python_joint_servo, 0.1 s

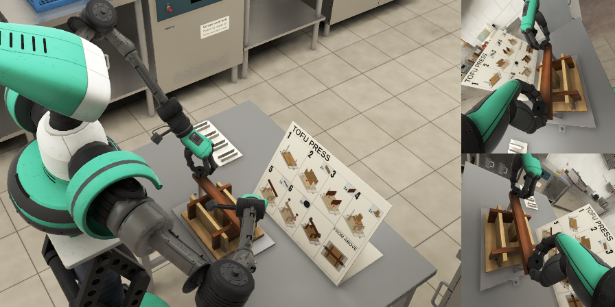R joints 59 76 -88 123 69 -34 0, 372 -192 156, 0 1 -100, 65 76 1, 29, tips 14 25 124, 24 69 125, 6 69 126, -10 42 56, -22 42 51. L joints 108 39 -140 119 53 -15 40, 369 59 155, 0 0 -100, -46 89 0, 29, tips 15 -25 124, 24 -69 125, 6 -70 125, -10 -42 56, -22 -42 51. Torso joints 440. Base. Camera -219 -974 1409, 40 59 -70, 83 -56 1
right.servo_j([1.036, 1.334, -1.527, 2.138, 1.196, -0.591, 0.002])
right.gripper.move(0.029)
right.move_thumb(0.014, 0.025, 0.124)
right.move_index(0.024, 0.069, 0.125)
right.move_middle(0.006, 0.069, 0.126)
right.move_ring(-0.010, 0.042, 0.056)
right.move_little(-0.022, 0.042, 0.051)
left.servo_j([1.878, 0.686, -2.447, 2.069, 0.928, -0.269, 0.697])
left.gripper.move(0.029)
left.move_thumb(0.015, -0.025, 0.124)
left.move_index(0.024, -0.069, 0.125)
left.move_middle(0.006, -0.070, 0.125)
left.move_ring(-0.010, -0.042, 0.056)
left.move_little(-0.022, -0.042, 0.051)
torso.move(0.440)
base.move(0.000, 0.000, 0.000)

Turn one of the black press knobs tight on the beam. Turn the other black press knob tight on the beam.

right.servo_j([1.021, 1.338, -1.515, 2.173, 1.061, -0.617, 0.194])
right.gripper.move(0.014)
right.move_thumb(0.018, 0.039, 0.121)
right.move_index(0.023, 0.062, 0.124)
right.move_middle(0.006, 0.062, 0.124)
right.move_ring(-0.010, 0.044, 0.056)
right.move_little(-0.021, 0.041, 0.052)
left.servo_j([1.971, 0.584, -2.558, 2.035, 1.129, -0.134, 0.524])
left.gripper.move(0.014)
left.move_thumb(0.014, -0.040, 0.120)
left.move_index(0.023, -0.061, 0.123)
left.move_middle(0.006, -0.062, 0.122)
left.move_ring(-0.010, -0.044, 0.055)
left.move_little(-0.021, -0.042, 0.051)
torso.move(0.439)
